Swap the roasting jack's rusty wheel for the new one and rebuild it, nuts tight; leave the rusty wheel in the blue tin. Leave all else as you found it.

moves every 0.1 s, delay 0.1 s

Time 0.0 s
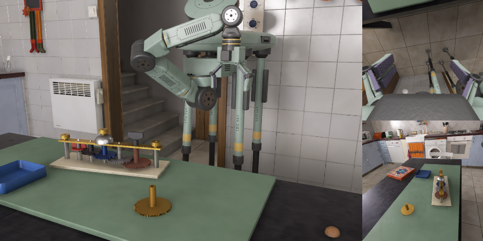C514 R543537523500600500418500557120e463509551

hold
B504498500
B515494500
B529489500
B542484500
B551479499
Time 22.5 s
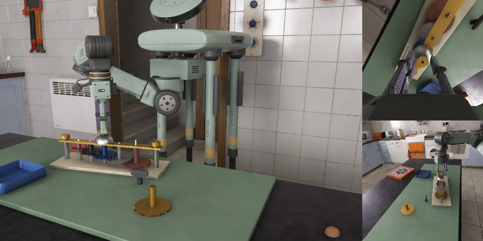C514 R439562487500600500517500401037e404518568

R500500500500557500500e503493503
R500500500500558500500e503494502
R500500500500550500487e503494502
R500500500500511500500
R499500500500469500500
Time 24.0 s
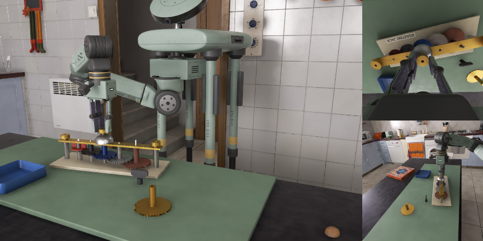C514 R438562486500600499594500465028e401527565

R501500501500441500500e500500499
R501500501500441500500e501497501
R501500501500443501500e501498500
R501500501500442501500e500500500
R501500501500442500500e501497501
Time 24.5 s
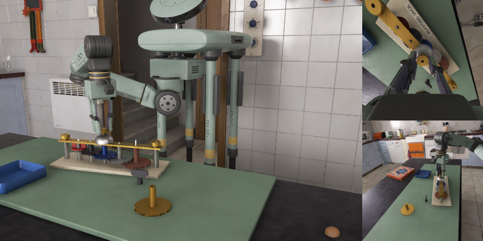C514 R438562486500600500577500564028e401527565

R501500501500441500500e500500500
R501500501500442500500e501498501
R501500501500441500500e499504498
R501500501500442500500e500501499
R501500501500441500500e499502499
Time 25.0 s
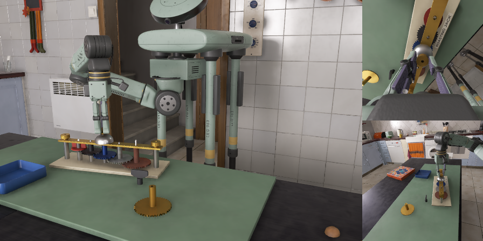C514 R438562487500600500483500599028e401527565

R501499501500441500500e500499501
R501499501500443500500e501497501
R501498501500442500500e500499500
R501497501500441500500e501497501
R501497501500442500500e499503498
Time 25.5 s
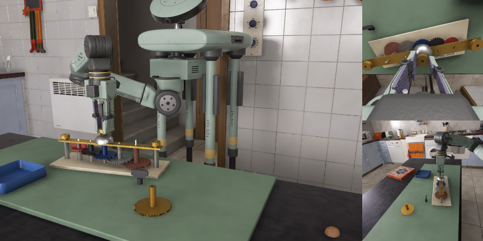C514 R438562487500600500406500534028e401527564

R501496501500446500500
R501496501500465500500
R501496501500486500500
R501496501500497500500
hold
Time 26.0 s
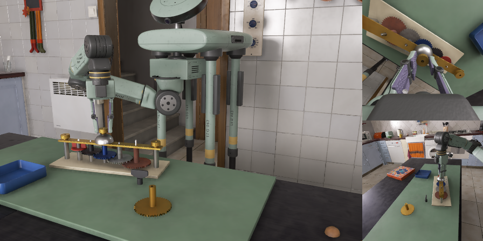C514 R438562487500600500404500473028e400531562

R501496501500503500510
R501497501500523500508
R501499500500544500500e506479510
R500502500500555500500
R499502500500557500500
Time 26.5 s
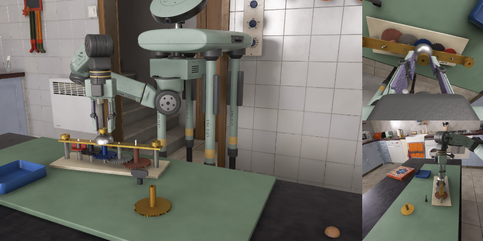C514 R439561487500600500401500515036e401526564

R500501500500557500500
R500501500500558500500e505488506
R500500500499558500500e501498502
R500500500499557500500e500499502
R500500500500558500500e500500501
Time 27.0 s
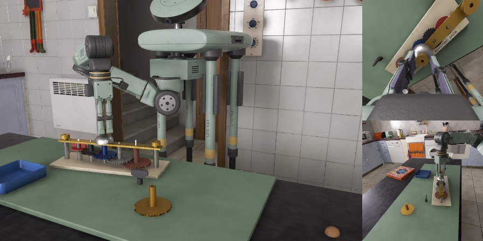C514 R439562487500600500463500593036e404518568

R500500500500558500500e498504499
R500500500500557500500e500501500
R501500500500556500500e500500500
R500500500500557500500e500499502
R500500500500558500500e500499501
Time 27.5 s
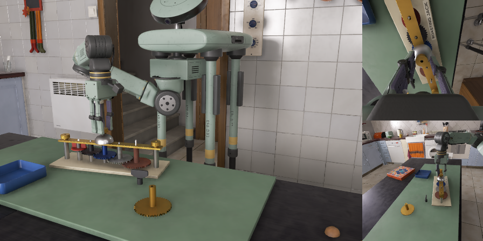C514 R439562487500600500562500579036e404518568

R500500500500558500500e500500501
R500500500500557500500e500501500
R500500500500558500500e499502500
R500500500500557500500e499502499
R500500500500557500500e501497501
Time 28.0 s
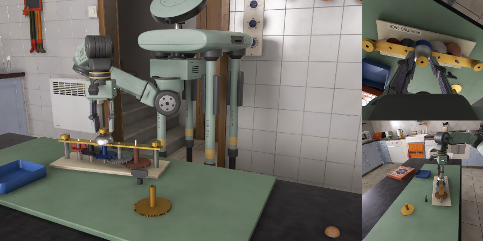C514 R439562487500600500599500486036e404518568

R500500500500558500500e500499500
R500500500500557500500e498504499
R500500499500558500500e500501499
R500500499500557500500e500500499
R500499500500558500500e501497501
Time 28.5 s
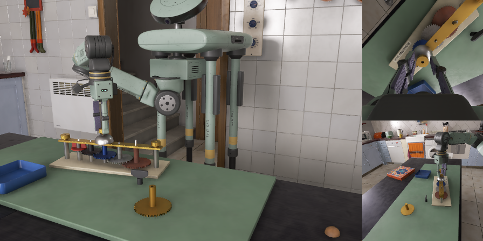C514 R439562487500600500537500407036e404519568

R500500500500557500500e501498501
R500500500500558500500e503495502
R500500500500558500500e502496501
R500500501500551500488
R500500500500511500500e499502499
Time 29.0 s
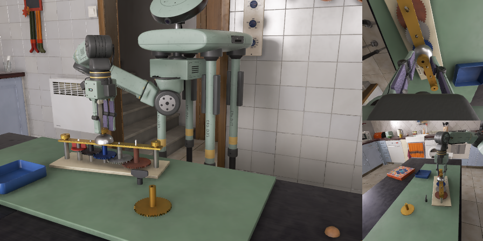C514 R439562487500600500439500421036e405517569

R500500500500469500500
R500500499500446500500
R501500501501442500500
R500500501501442500500
R500500501500442500495e496512495
